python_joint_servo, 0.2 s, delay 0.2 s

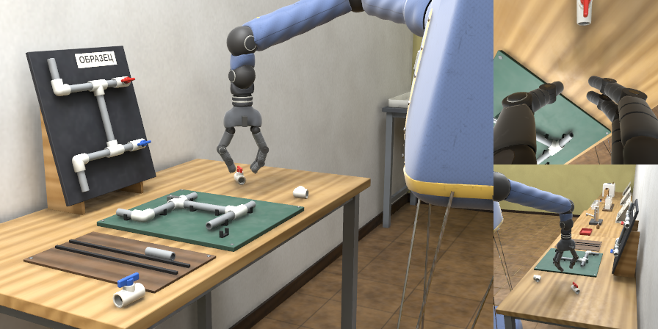R joints 111 61 -126 114 -70 3 -64, 654 -441 83, 0 1 -100, -92 -40 0, 43, tips 0 -34 177, 15 32 178, -15 32 178. Torso joints 760. Base. Camera 130 1412 514, 26 -94 -22, -96 -26 -1
arm.servo_j([1.941, 1.068, -2.196, 1.984, -1.228, 0.045, -1.109])
arm.gripper.move(0.043)
arm.move_thumb(0.000, -0.034, 0.177)
arm.move_index(0.015, 0.032, 0.178)
arm.move_middle(-0.015, 0.032, 0.178)
torso.move(0.760)
base.move(0.000, 0.000, 0.000)

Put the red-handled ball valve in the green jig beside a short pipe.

arm.servo_j([1.963, 1.110, -2.239, 1.811, -1.231, 0.089, -1.397])
arm.move_thumb(0.000, -0.033, 0.177)
